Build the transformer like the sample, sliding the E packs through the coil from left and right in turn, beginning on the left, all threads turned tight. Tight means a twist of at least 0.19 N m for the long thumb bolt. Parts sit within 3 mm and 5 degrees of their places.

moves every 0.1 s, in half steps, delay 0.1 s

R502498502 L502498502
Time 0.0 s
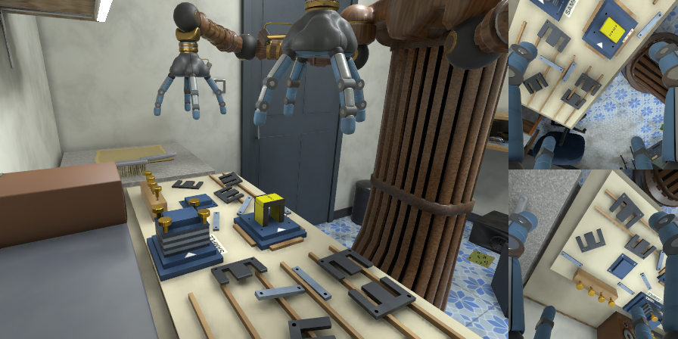C518 R449526497500600500533500406196t500390679i609500679m500609679r391500679e492467591 L530515392500600500467500594196t500610679i610500679m500390679r390500679e619451337

B499500506
B498499521
B497498536
R507498497 B496498541
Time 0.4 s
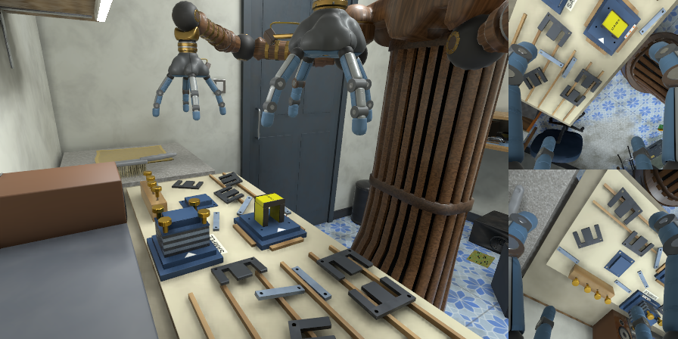C518 R450526487500600500538500408196t500390679i609500679m500609679r391500679e488467583 L538515386501600500462501592196t500610679i610500679m500390679r390500679e630451337

B497499533
B499500516
hold
hold
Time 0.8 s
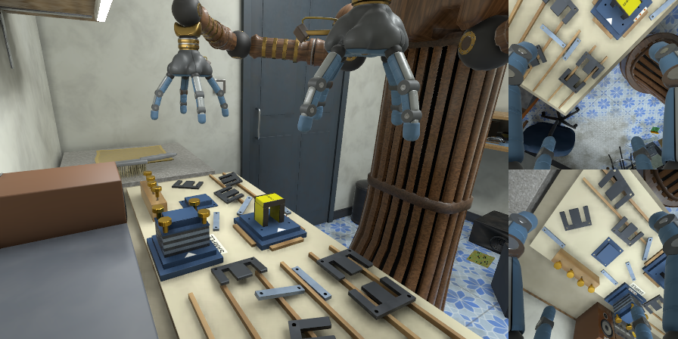C518 R453525475500600501544501410196t500390679i609500679m500609679r391500679e485467574 L547515380500600500456500590196t500610679i610500679m500390679r390500679e641451337

hold
hold
hold
R504496501
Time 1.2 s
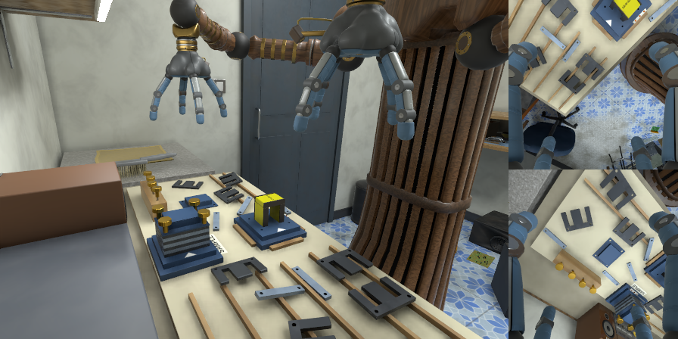C518 R453526475500600500544500410196t500390679i609500679m500609679r391500679e485467574 L546515381500600500456500590196t500610679i610500679m500390679r390500679e641451337

hold
hold
hold
Li502500499r498500499
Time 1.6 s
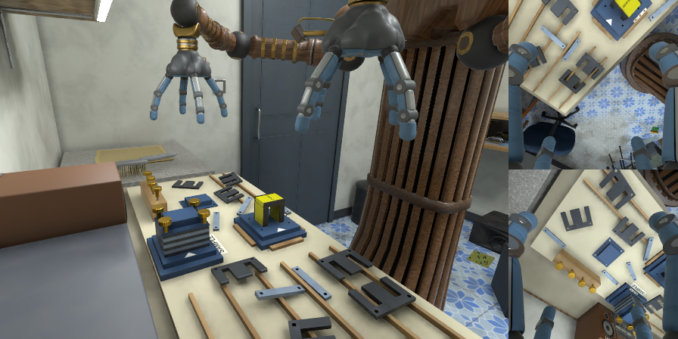C518 R453526475500600500544500410196t500390679i609500679m500609679r391500679e485467574 L546515381500600500456500590196t500610679i610500679m500390679r390500679e641451337

Li510500496r490500496
Li517500492r483500492
Li524500487r477500487
Li523500486r477500486
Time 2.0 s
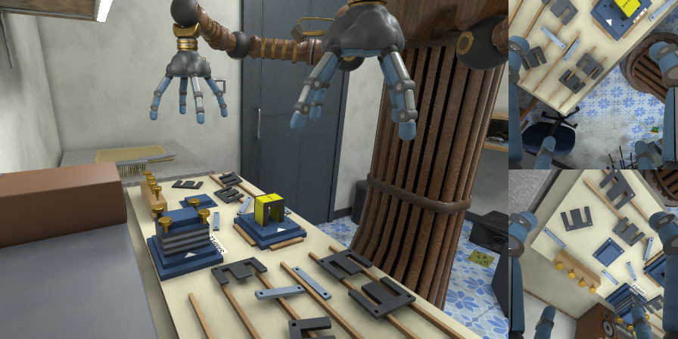C518 R453526475500600500544500410196t500390679i609500679m500609679r391500679e485467574 L546515381500600500456500590196t500610679i626500671m500390679r374500671e641451337

Li519500487r481500487
Lr488500491
Li506500495
Li502500498
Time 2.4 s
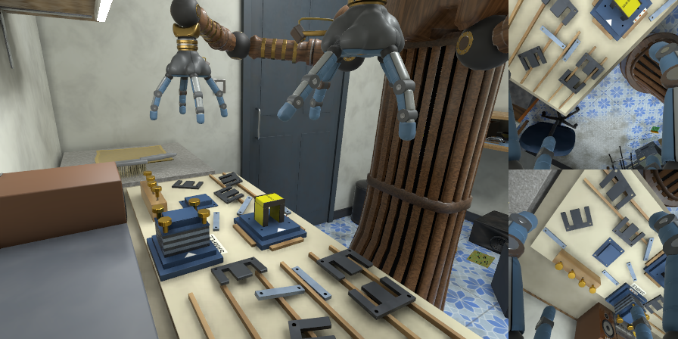C518 R453526475500600500544500410196t500390679i609500679m500609679r391500679e485467574 L546515381500600500456500590196t500610679i645500659m500390679r355500658e641451337

L504504499500504500500t500495500m500505500
L505516493500514500500t500490500m500511500
L509536485500528500500t500488500m500512500
L515560474500544500500t500491500m500511500
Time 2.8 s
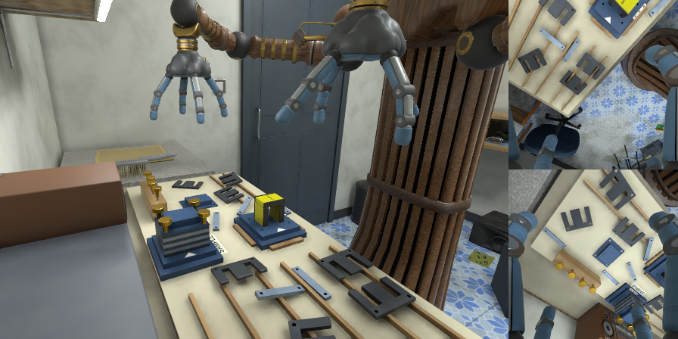C518 R453526476500600500544500410196t500390679i609500679m500609679r391500679e485467574 L547519379500600500467500594180t500600679i646500658m500401679r355500658e642455336

L519576467500556500500t500493500m500511500e522560490
L519580465500560502500t500495500m500511500e526558493
L519580465500562502500t500495500m500511500e525560495
L519578465500560500500t500493500m500511500e523558496
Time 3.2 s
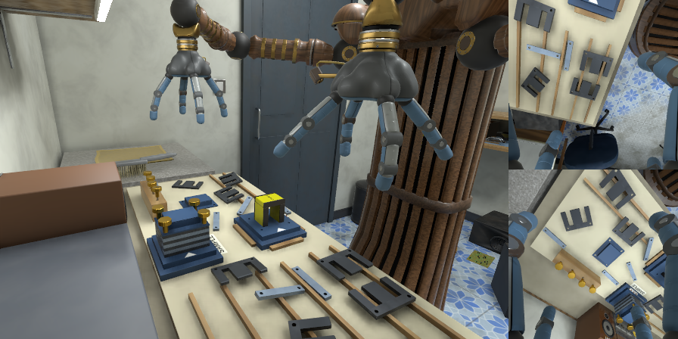C518 R453526475500600500544500410196t500390679i609500679m500609679r391500679e485467574 L551537371500600501512499599158t500591679i646500658m500414679r355500658e649468334

L519576467498558500500t500492500m500511500e521548498
L516572468498554502500t500492500m500511500e522542500
Re499504494 L516568470500552502500t500492500m500511500e518538501
L515564472500550500500t500492500m500512500e516532501
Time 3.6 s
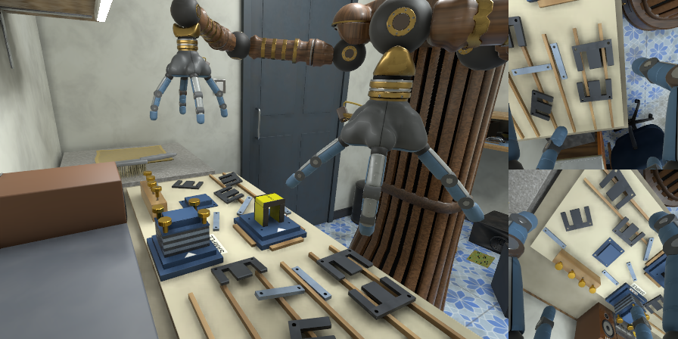C518 R453526475500600500544500410196t500390679i609500679m500609679r391500679e485467574 L554554363500600501552499585135t500581679i646500658m500427679r355500658e655478334

L515560474498546502500t500492500m500512500
L514556478498542502500t500492500m500512500
L512548480498538500500t500492500m500512500
L510542481500534500500t500489500m500506500
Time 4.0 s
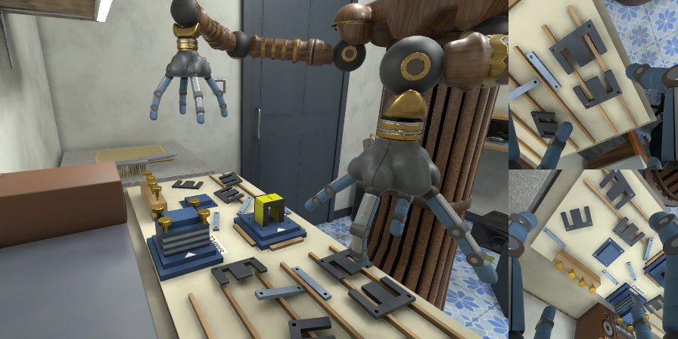C518 R453526475500600500544500410196t500390679i609500679m500609679r391500679e485467574 L557567358500600500577500563110t500571679i646500658m500442679r355500658e659484335

L509538485500528500500t500488500m500505500
L509532487498522500500t500488500e500506500
L505524493498516502500t500498499m500506499
L505516497500510502500t500490497i496500504m500517495r504500504
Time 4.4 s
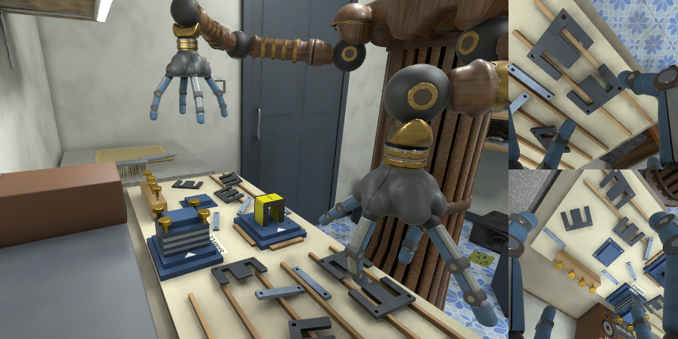C518 R453526475500600500544500410196t500390679i609500679m500609679r391500679e485467574 L559575354500600500588500548092t500558679i646500658m500447679r355500658e660486335

L502510498500504500500t500496500i501500500m500499500r499500500
L502506500500502500500t500491499i497500502m500507498r503500502
L502506502t500500501i501500498m500491502r498500498
L502506502i503500497r497500497
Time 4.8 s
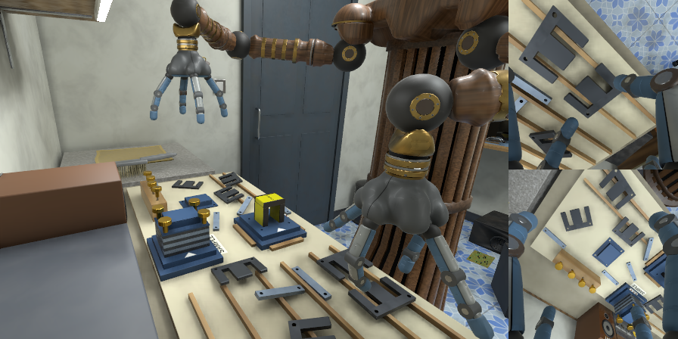C518 R453526475500600500544500410196t500390679i609500679m500609679r391500679e485467574 L559577354500600500589500546078t500551678i641500662m500454677r359500662e661488336

L502504502500502500500t500503501i505500496r495500496
L502502502r495500496
Li504500496r497500497
Li502500498r499500499
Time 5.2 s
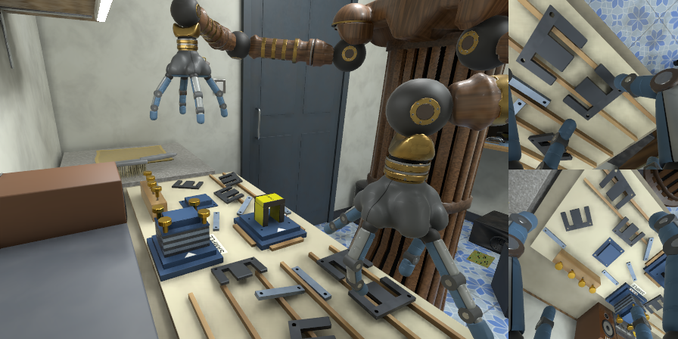C518 R453526475500600500544500410196t500390679i609500679m500609679r391500679e485467574 L559578354500600501589500545087t500554679i645500659m500447679r355500658e661489336

Li501500499
L502498502
hold
Lr498500498
hold
L501496504
hold
Lr497500497
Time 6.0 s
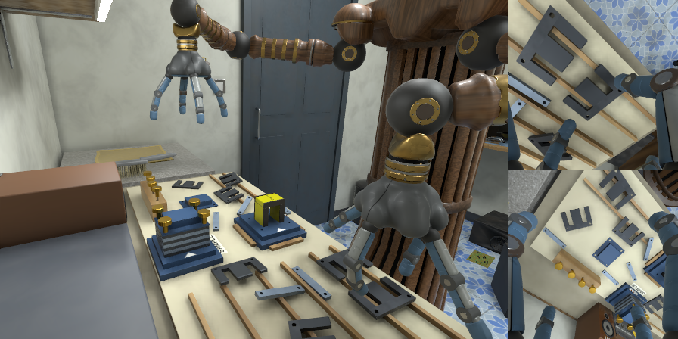C518 R453526475500600500544500410196t500390679i609500679m500609679r391500679e485467574 L559578354500600501589500545087t500554679i646500657m500447679r356500660e661488336

L502498502
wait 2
L502508500
L502520500498500500500
L502526500
L500522500
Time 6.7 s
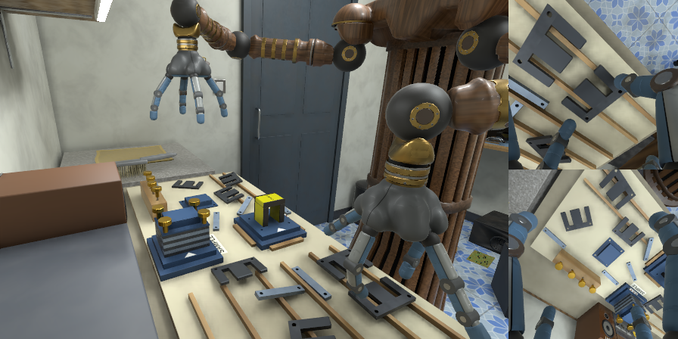C518 R453526475500600500544500410196t500390679i609500679m500609679r391500679e485467574 L559581354500600500589500545087t500554679i646500657m500447679r356500660e660491336

L502512502
hold
L502498502
Lt500498500m500502500r498500498
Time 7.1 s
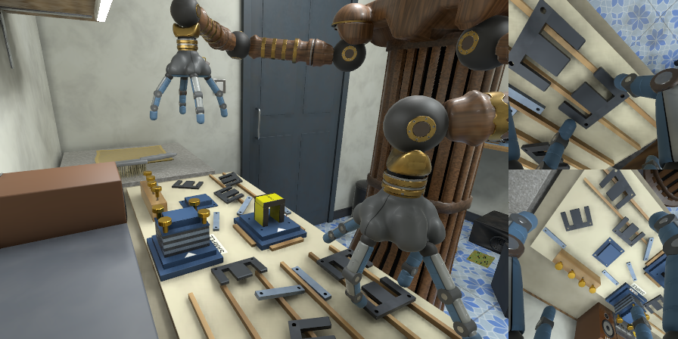C518 R453526475500600500544500410196t500390679i609500679m500609679r391500679e485467574 L559584353500600500589500545087t500554679i646500657m500447679r356500660e660492336

Lt500492500m500507500
Lt500488500m500511500
Lt500489500m500511500
Lt500492497i497500502m500514496r498500498
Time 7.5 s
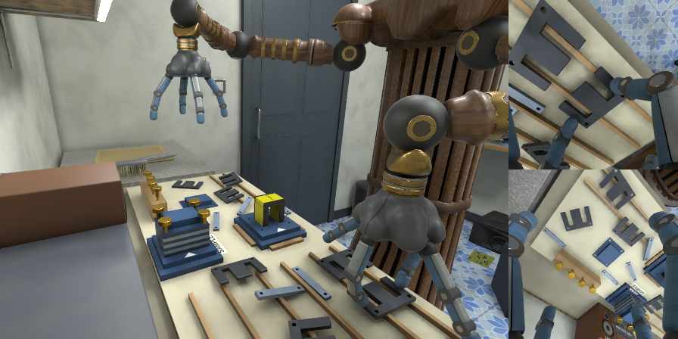C518 R453526475500600500544500410196t500390679i609500679m500609679r391500679e485467574 L559583353500600500589500545075t500546680i646500657m500451680r358500661e660492336

Lt500481491i493500506m500530487r501500501
Lt500472486i492500506m500543478r505500504
Li492500506r508500506
Li492500506r508500506
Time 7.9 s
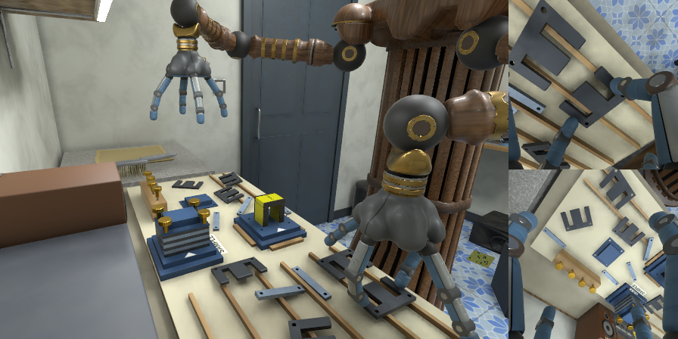C518 R453526475500600500544500410196t500390679i609500679m500609679r391500679e485467574 L559583353500600500589500545075t500546679i638500664m500452679r363500665e660492336

Li492500505r508500506
Li492500505r508500505
Li492500505r505500503
Li492500505
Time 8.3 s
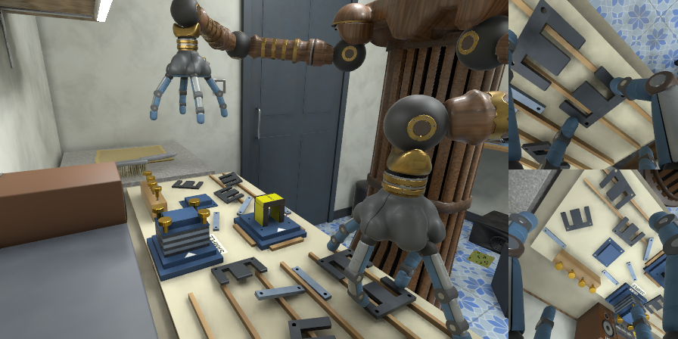C518 R453526475500600500544500410196t500390679i609500679m500609679r391500679e485467574 L559583353500600500589500545075t500546679i628500670m500452679r373500672e660492336

L502498502i491500505r504500502
L502496502i491500504r505500503
L502492502i492500504r505500503
L502486502r504500502
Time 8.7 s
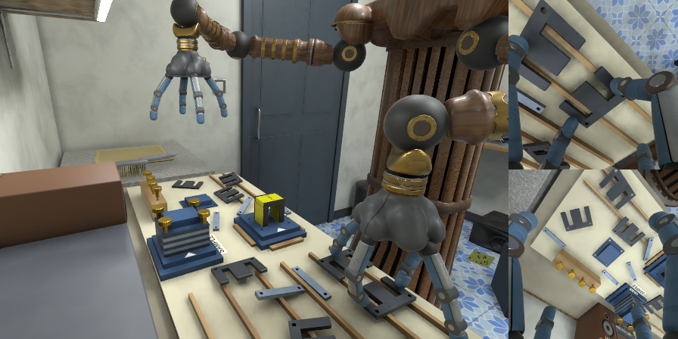C518 R453526475500600500544500410196t500390679i609500679m500609679r391500679e485467574 L559583353500600500589500545075t500546679i618500676m500452680r377500674e661492336

L502480502
L499474506e493484497
L493466513r502500501e487480495
L476454532e462480495
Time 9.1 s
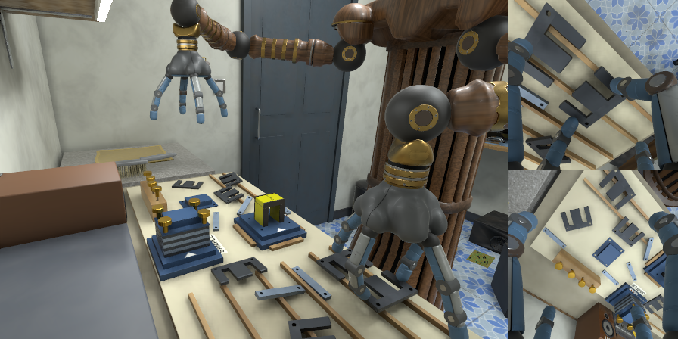C518 R453526475500600500544500410196t500390679i609500679m500609679r391500679e485467574 L559578354500600500589500545075t500546679i615500677m500452680r380500675e660488336

L459446553e440482495
L448440571500498500500e423480495
L443436577e415476498
L438440580500498500500e410480501
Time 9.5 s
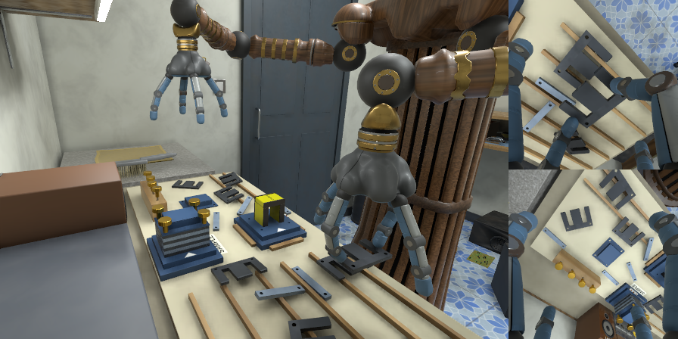C518 R452526475500600500544500410196t500390679i609500679m500609679r391500679e485467574 L546564370500600499589500546075t500546679i615500677m500452680r381500676e646483334

L437450584e401486507
L434464589500498500500e394486512
L430474590e388492519
L430486590502498500500e391506526
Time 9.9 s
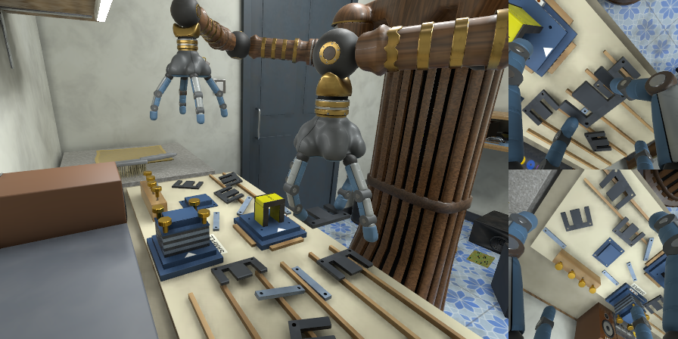C518 R453526475500600500544500410196t500390679i609500679m500609679r391500679e485467574 L532558387500600499588500547075t500546679i615500677m500452680r381500676e624480337

L432500587e396508531
L450534568
L471566543500500502500
L488574520
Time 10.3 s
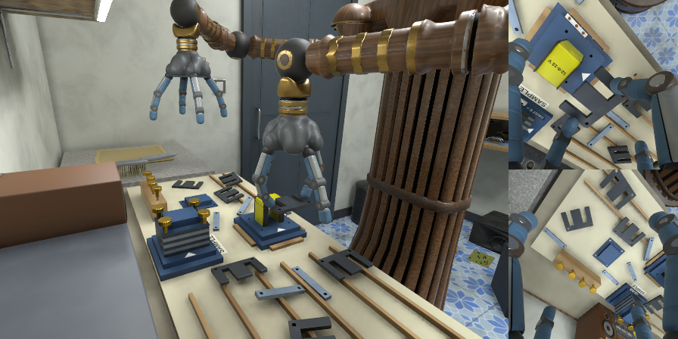C518 R452526476500600500544500410196t500390679i609500679m500609679r391500679e485467574 L521565401501600500588499548075t500546679i615500677m500452680r381500676e606485343

L499566506e492542509
L504550499e499526504
L504534499
L504516501
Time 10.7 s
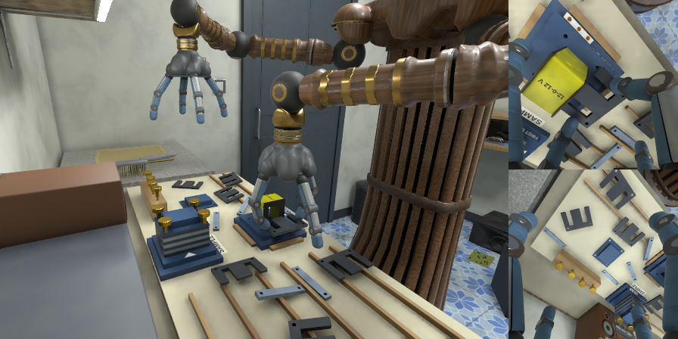C518 R453526475500600500544500410196t500390679i609500679m500609679r391500679e485467574 L520578402500600500588500548075t500546679i615500677m500452680r381500676e606492344

hold
hold
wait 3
L502498498
hold
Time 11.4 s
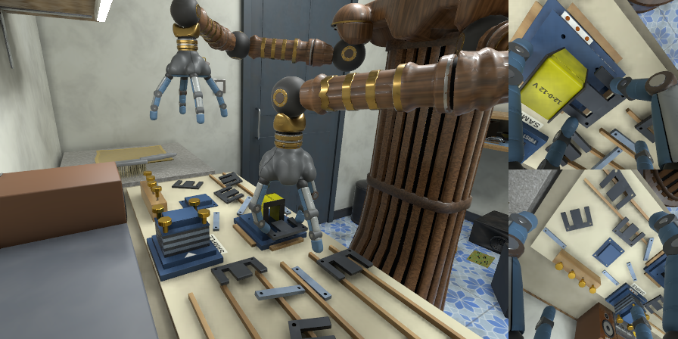C518 R452526476500600500544500410196t500390679i609500679m500609679r391500679e485467574 L520578402500600500588500548075t500546679i615500677m500452680r381500676e606492344

L502496500
hold
hold
L499498504500498500500
L494500509500498502500
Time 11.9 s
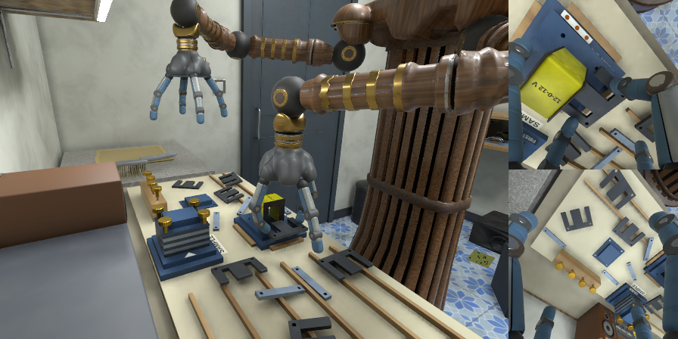C518 R453526475500600500544500410196t500390679i609500679m500609679r391500679e485467574 L520578402500600500587500549075t500546679i615500677m500452680r381500676e606492344

L490500520
L486498532
L483496537
L480498541
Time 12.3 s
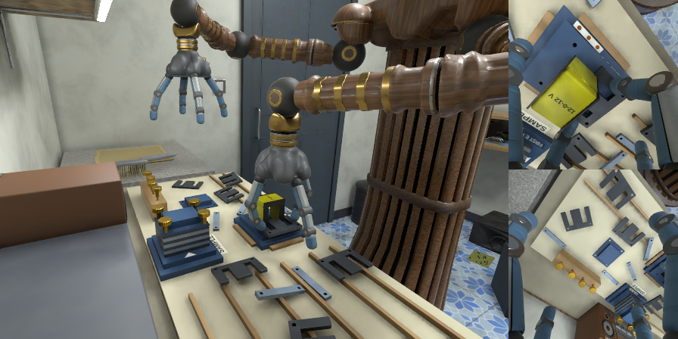C518 R452526475500600500544500410196t500390679i609500679m500609679r391500679e485467574 L517578408499600500587501549075t500546679i615500677m500452680r381500676e601494346

L483500535e461504521
L489502526t500472487i501500500m500541479r501500500e470502517
L495502515t500480491i508500496m500532486r494500496e482502511
L501500506t500495497i519500490m500511495r484500490
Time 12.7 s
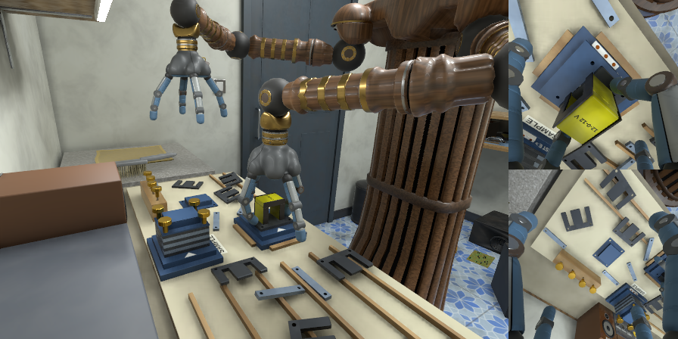C518 R452526476500600500544500410196t500390679i609500679m500609679r391500679e485466574 L513579414500600500587501549075t500546679i617500677m500452680r381500675e595494349

Lt500506500i522500486m500496499r483500490
L502496500t500508501i517500489m500493500r484500489
Lt500508501i512500491m500492500r486500489
Lt500503500i509500493m500496500
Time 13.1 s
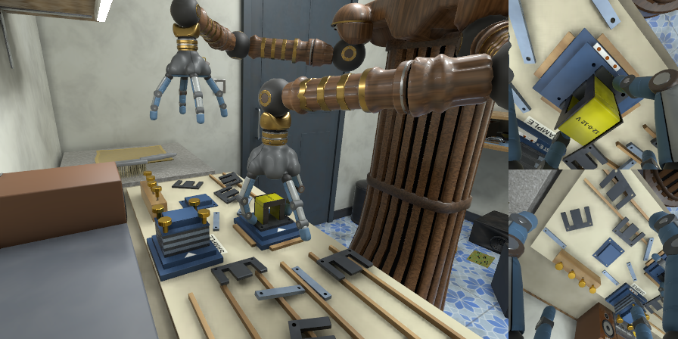C518 R453526476500600500544500410196t500390679i609500679m500609679r391500679e485466574 L513579414499600500587501549087t500554679i641500662m500447679r360500662e595494349

Lm500499500
hold
hold
Ri503500499r497500499
Ri512500495r488500495
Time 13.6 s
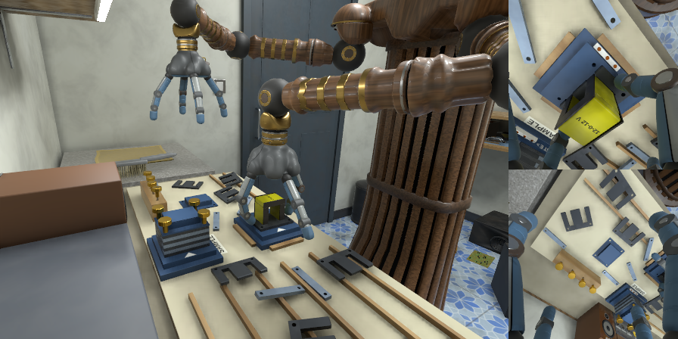C518 R452526476500600500544500410196t500390679i610500679m500609679r390500679e485467574 L513579414499600500587501549089t500554678i646500658m500446679r355500658e595494349

Ri521500490r479500490
Ri524500487r476500487
Ri520500487r480500487
Ri516500489r484500489
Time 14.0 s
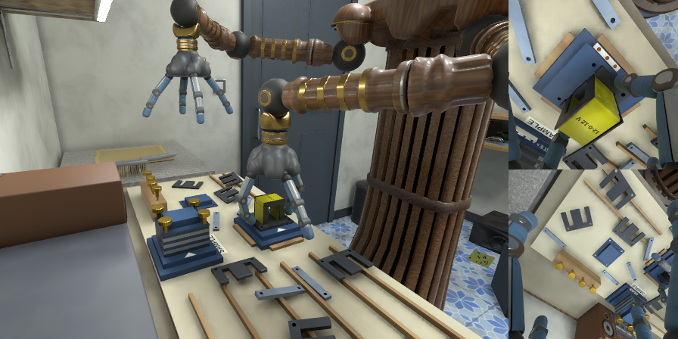C518 R452526476500600500544500410196t500390679i635500666m500609679r365500666e485467574 L513579414499600500587501549089t500554678i646500658m500446679r355500658e595494349

Ri511500491r489500491
hold
hold
R508506491500502500500t500505500m500495500 L509484496
